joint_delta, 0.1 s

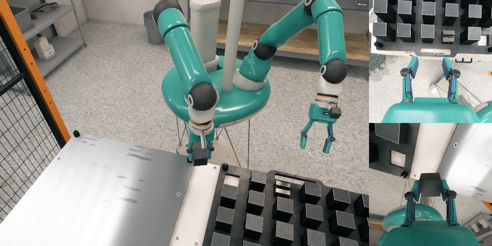R joints 16 12 103 -22 62 17, 422 -375 103, 0 0 -100, -39 -92 0, 45. L joints -25 37 90 -10 29 -16, 586 -55 123, 40 -40 -82, -71 -71 0, 57. Torso joints 531. Camera 856 -659 747, -63 34 -70, 48 88 -1

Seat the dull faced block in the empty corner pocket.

R443544457504517647490
